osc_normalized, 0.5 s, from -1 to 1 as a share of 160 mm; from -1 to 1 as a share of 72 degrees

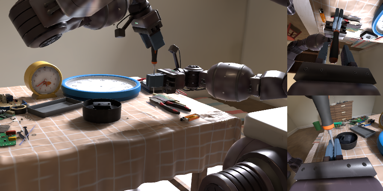R 657 50 571, -1 100 1, 100 1 0, 2. L 659 43 692, -1 -49 -87, 100 -1 -1, 38. Camera -236 610 812, 83 -50 -27, -50 -86 4

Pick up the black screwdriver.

[-0.001, 0.001, -0.002, 0.000, 0.000, 0.000, 1.00, -0.001, 0.011, 0.021, 0.316, 0.002, -0.005, 0.19]
